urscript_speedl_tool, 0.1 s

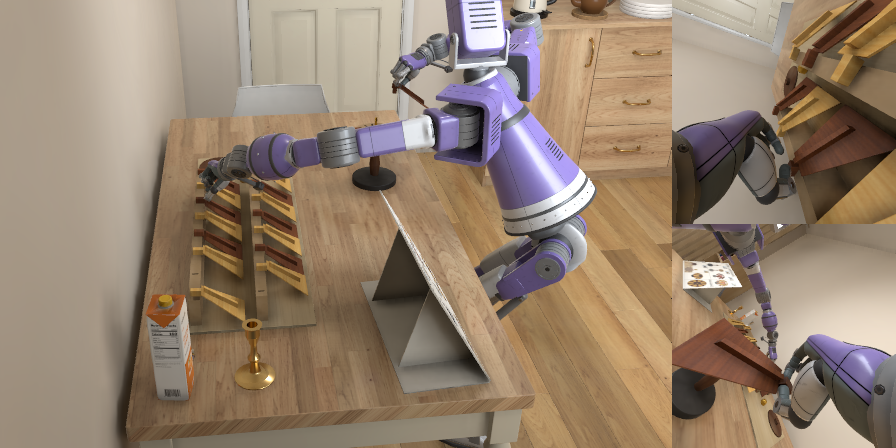R 193 893 2411, -62 74 -25, -36 -56 -75, 2, tips 18 35 106, 19 57 108, 6 46 63, -10 43 56. L -360 1042 1955, -63 78 -1, 11 8 -99, 8, tips 17 -30 106, 18 -64 107, 6 -43 74, -10 -40 66. Base. Camera 1147, 0 50 86, 100 -1 0

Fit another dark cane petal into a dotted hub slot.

speedl(in_tool([0.082, 0.190, 0.109, -0.23, 0.29, -0.55]), a=5) # right
rq_move(255) # right
set_thumb([0.000, 0.000, 0.000]) # right
set_index([0.000, 0.000, 0.000]) # right
set_middle([0.000, 0.000, 0.000]) # right
set_ring([0.000, 0.000, 0.000]) # right
speedl(in_tool([0.000, 0.000, 0.000, 0.00, 0.00, 0.00]), a=5) # left
rq_move(233) # left
set_thumb([0.000, 0.000, 0.000]) # left
set_index([0.000, 0.000, 0.000]) # left
set_middle([0.000, 0.000, 0.000]) # left
set_ring([0.000, 0.000, 0.000]) # left
set_base([0.000, 0.000, 0.00])
